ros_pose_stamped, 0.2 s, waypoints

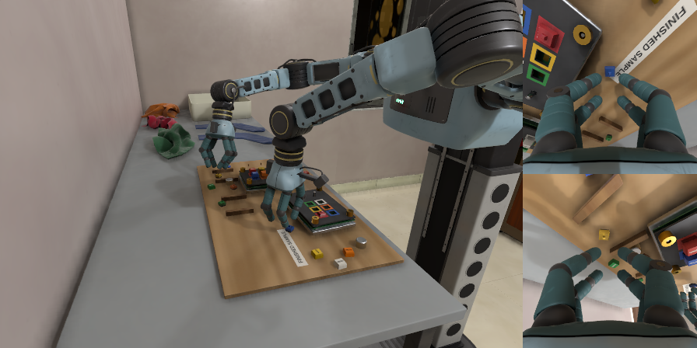R 589 -246 64, 20 29 -94, -80 59 1, 21, tips 19 -19 131, 19 18 131, -19 19 131, -19 -19 131. L 485 65 45, 4 -5 -100, 77 64 -1, 22, tips 19 19 131, 19 -19 131, -19 -19 131, -19 19 131. Base. Camera 693 629 403, -25 -89 -39, -96 27 0
right_pose: {position: {x: 0.5893, y: -0.2463, z: 0.0637}, orientation: {x: -0.442, y: 0.879, z: 0.086, w: 0.157}}
right_gripper: {position: 0.0210}
right_thumb: {thumb_x: 0.0187, thumb_y: -0.0190, thumb_z: 0.1310}
right_index: {index_x: 0.0186, index_y: 0.0182, index_z: 0.1311}
right_middle: {middle_x: -0.0186, middle_y: 0.0188, middle_z: 0.1308}
right_ring: {ring_x: -0.0186, ring_y: -0.0187, ring_z: 0.1308}
left_pose: {position: {x: 0.4849, y: 0.0649, z: 0.0447}, orientation: {x: 0.426, y: 0.904, z: -0.017, w: 0.028}}
left_gripper: {position: 0.0217}
left_thumb: {thumb_x: 0.0187, thumb_y: 0.0193, thumb_z: 0.1311}
left_index: {index_x: 0.0186, index_y: -0.0186, index_z: 0.1308}
left_middle: {middle_x: -0.0186, middle_y: -0.0191, middle_z: 0.1315}
left_ring: {ring_x: -0.0186, ring_y: 0.0191, ring_z: 0.1310}
base: {forward: 0.0000, left: 0.0000, turn_left: 0.000}

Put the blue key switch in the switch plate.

right_pose: {position: {x: 0.5960, y: -0.2566, z: 0.0488}, orientation: {x: -0.400, y: 0.898, z: 0.077, w: 0.167}}
right_gripper: {position: 0.0218}
right_thumb: {thumb_x: 0.0187, thumb_y: -0.0196, thumb_z: 0.1310}
right_index: {index_x: 0.0186, index_y: 0.0186, index_z: 0.1317}
right_middle: {middle_x: -0.0186, middle_y: 0.0180, middle_z: 0.1307}
right_ring: {ring_x: -0.0186, ring_y: -0.0180, ring_z: 0.1307}
left_pose: {position: {x: 0.4851, y: 0.0657, z: 0.0442}, orientation: {x: 0.427, y: 0.904, z: -0.017, w: 0.029}}
left_gripper: {position: 0.0225}
left_thumb: {thumb_x: 0.0186, thumb_y: 0.0194, thumb_z: 0.1313}
left_index: {index_x: 0.0186, index_y: -0.0193, index_z: 0.1309}
left_middle: {middle_x: -0.0186, middle_y: -0.0192, middle_z: 0.1314}
left_ring: {ring_x: -0.0186, ring_y: 0.0192, ring_z: 0.1310}
base: {forward: 0.0003, left: 0.0000, turn_left: 0.000}
